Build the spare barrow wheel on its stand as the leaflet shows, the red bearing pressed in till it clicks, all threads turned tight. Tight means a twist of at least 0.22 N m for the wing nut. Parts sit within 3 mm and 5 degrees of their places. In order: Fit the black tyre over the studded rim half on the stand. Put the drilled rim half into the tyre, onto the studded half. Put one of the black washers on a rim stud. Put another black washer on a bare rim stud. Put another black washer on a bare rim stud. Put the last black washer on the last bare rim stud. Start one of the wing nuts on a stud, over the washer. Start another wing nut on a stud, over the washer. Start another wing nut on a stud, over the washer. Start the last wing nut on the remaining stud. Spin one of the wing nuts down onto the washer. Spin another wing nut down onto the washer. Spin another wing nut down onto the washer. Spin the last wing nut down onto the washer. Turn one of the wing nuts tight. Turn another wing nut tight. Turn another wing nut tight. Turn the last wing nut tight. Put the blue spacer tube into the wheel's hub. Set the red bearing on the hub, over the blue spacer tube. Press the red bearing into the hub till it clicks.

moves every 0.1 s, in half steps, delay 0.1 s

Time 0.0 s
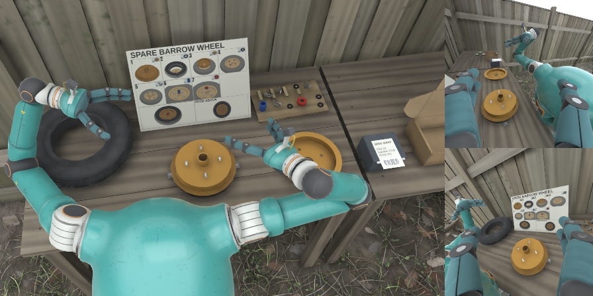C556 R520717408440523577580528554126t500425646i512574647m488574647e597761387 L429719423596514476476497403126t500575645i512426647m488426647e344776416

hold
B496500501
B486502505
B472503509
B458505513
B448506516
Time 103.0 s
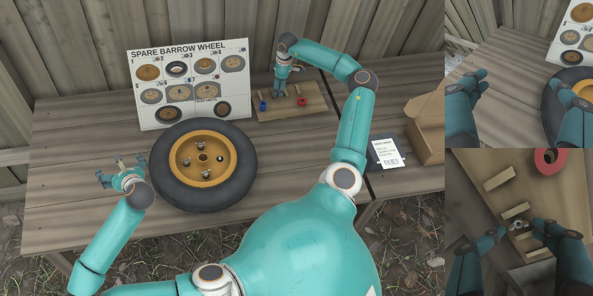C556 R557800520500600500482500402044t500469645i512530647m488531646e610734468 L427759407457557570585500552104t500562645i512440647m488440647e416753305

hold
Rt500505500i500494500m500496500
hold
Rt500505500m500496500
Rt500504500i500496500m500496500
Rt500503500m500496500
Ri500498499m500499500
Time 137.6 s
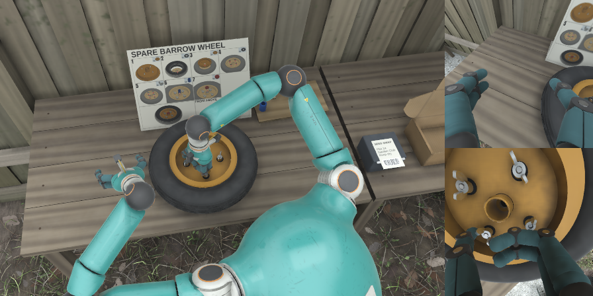C556 R487789421500600500571500429040t500421643i512479597m488478598e552717456 L427759407457557570585500552104t500562645i512440647m488440647e416753305

R533500465e511482494
R510500453
R486500452
R466500469
R456500487
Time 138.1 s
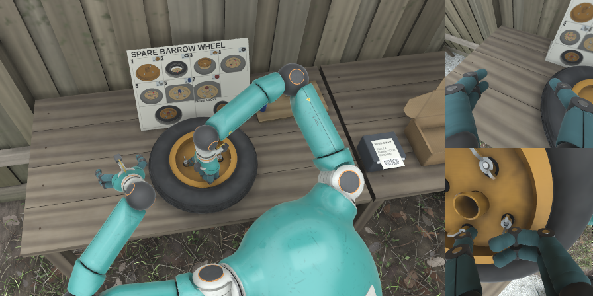C556 R488789411500600500570500428038t500423643i512479597m488478598e549715452 L427759407457557570585500552104t500562645i512440647m488440647e416753305

R467496499
R487488501
R499468501
R500452503
R500466500
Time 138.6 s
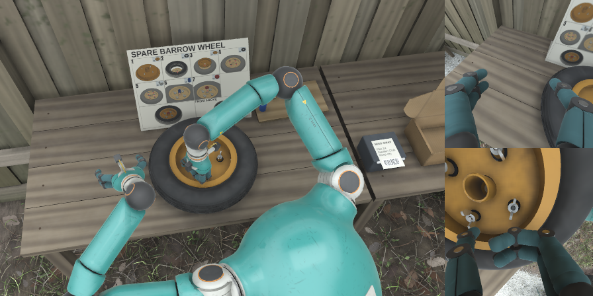C556 R484783411500600500570500429038t500424644i512479597m488478598e547714450 L427759407457557570585500552104t500562645i512440647m488440647e416753305

hold
R500500500
hold
R506500500
R527500499
R551500497
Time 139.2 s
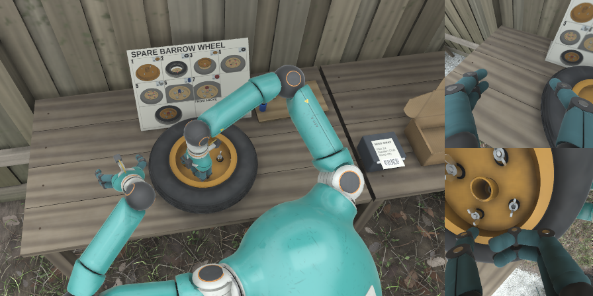C556 R487781411500600500570500429038t500423643i512479597m488478598e549713451 L426759407457557570585500552104t500562645i512440647m488440647e416753305

R572504496
R578512496e557488520
R551526497
R518538499
R501528499
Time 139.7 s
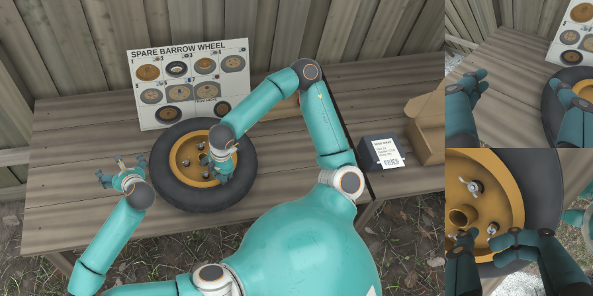C556 R501786410500600500570500429038t500423643i512479597m488478598e558712455 L427759407457557570585500552104t500562645i512440647m488440647e416753305

hold
R500500500
hold
R503500500
R520502494
R538502487
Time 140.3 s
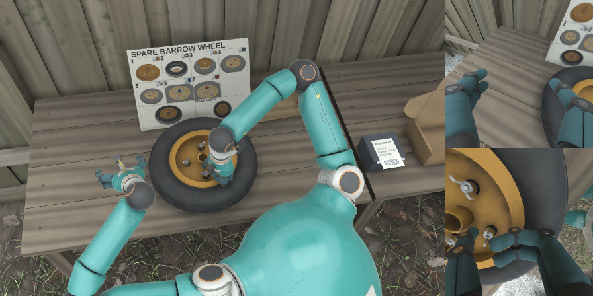C556 R502788410500600500570500429038t500423643i512479597m488478598e559712456 L426759407457557570585500552104t500562645i512440647m488440647e416753306

R535500473
R521500459
R497502452
R476500456
R459500476
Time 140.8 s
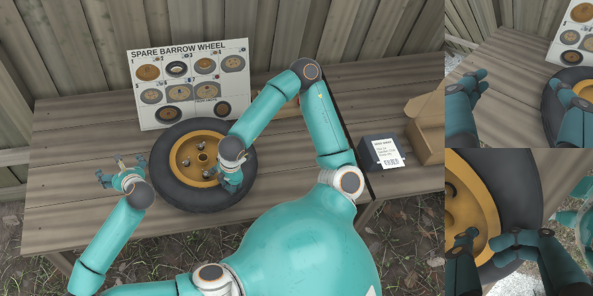C556 R507788401500600501570500429040t500422643i512479597m488478598e555710452 L427759407457557570585500552104t500562645i512440647m488440647e416753306

R451500499
R458502525e489506500
R475502542
R499500549
R523500545
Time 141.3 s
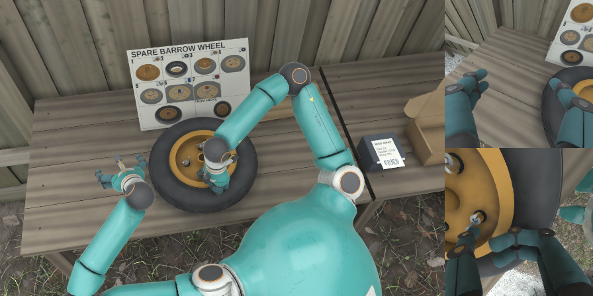C556 R497788405500600500570500429036t500426644i512479597m488478598e553712453 L427759406457557570585500552104t500562645i512440647m488440647e416753305

R541500527
R549502504
R541500479
R528500460
R504500451
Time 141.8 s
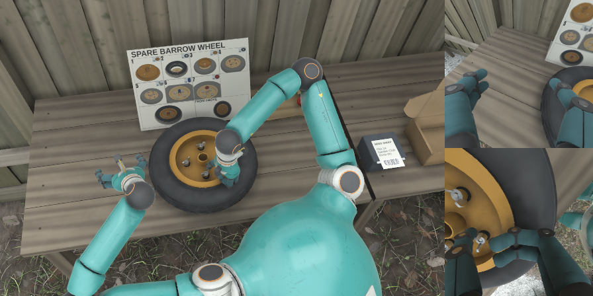C556 R507788407500600500570500429040t500421642i512479597m488478598e560711455 L427759407457557570585500552104t500562645i512440647m488440647e416753305

R482500453
R462500470
R450500493
R456500518e484506496
R470502538
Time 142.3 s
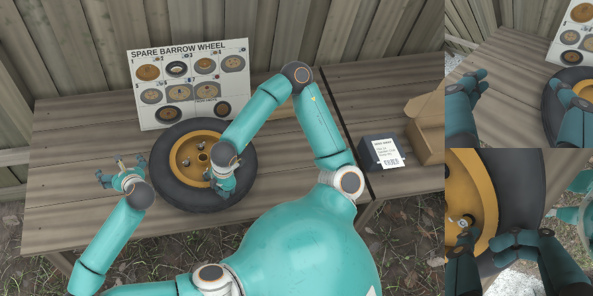C556 R500788400501600500570500429036t500425644i512479597m488478598e551711451 L427759406457557570585500552104t500562645i512440647m488440647e416753305

R492502548
R514502548
R535500533
R548500511
R545500486
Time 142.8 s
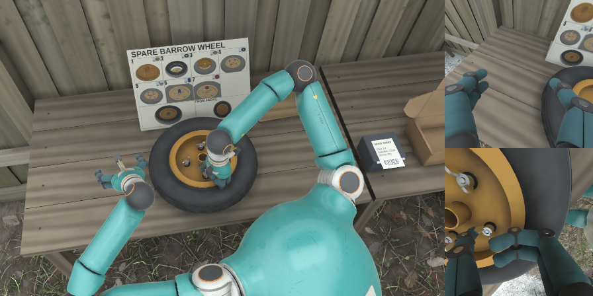C556 R502789410500600500571500429039t500422643i512479597m488478598e559712456 L426759407457557570585500552104t500562645i512440647m488440647e416753305

R535500465
R511500452
R487500451
R466500466
R453500487e463500480
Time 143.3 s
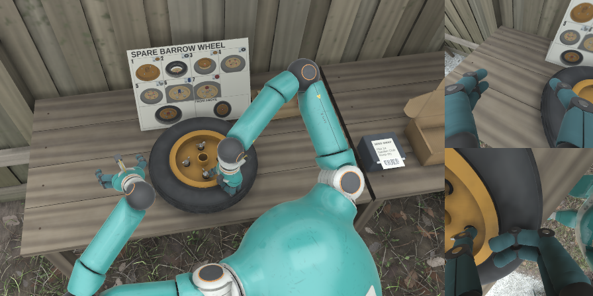C556 R506789400500600501570500428039t500422643i512479597m488478598e554710452 L427759407457557570585500552104t500562645i512440647m488440647e416753306

R453500513e479506493
R465500533e496512507
R486502545e516512518
R509502548
R531502537
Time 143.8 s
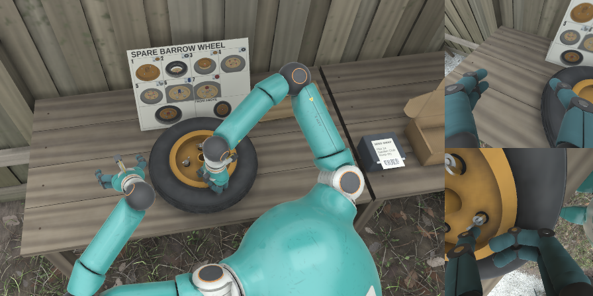C556 R498789406500600500570500429036t500426644i512479597m488478598e554712454 L426759407457557570585500552104t500562645i512440647m488440647e416753305

R547502518
R547500493
R538500470
R517500455
R494500452
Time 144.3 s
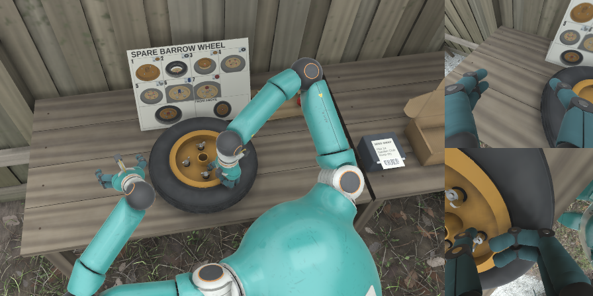C556 R508789406500600500570500429040t500421642i512479597m488478598e559711455 L427759407457557570585500552104t500562645i512440647m488440647e416753305

R472500463
R460498480
R469494492
R487486499
R499460501
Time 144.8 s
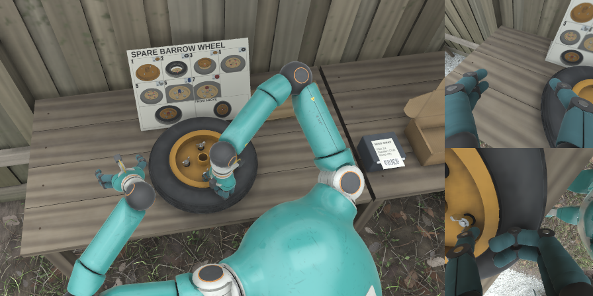C556 R502788399501600500570500429036t500425644i512479597m488478598e552710451 L426759407457557570585500552104t500562645i512440647m488440647e416753305

R501436501e518490504
R500452500e510500507
hold
R500500500
hold
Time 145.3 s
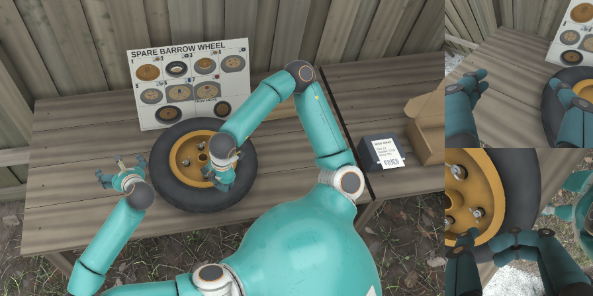C556 R501779399500600500570500429038t500423643i512479597m488478598e554709451 L427759407457557570585500552104t500562645i512440647m488440647e416753305

Rt500506501i500501511m500501512
Rt500507502i500506515m500506515
Rt500524507i500513519m500510518
Rt500541508i500516519m500511516
Rt500539506i500515517m500508514
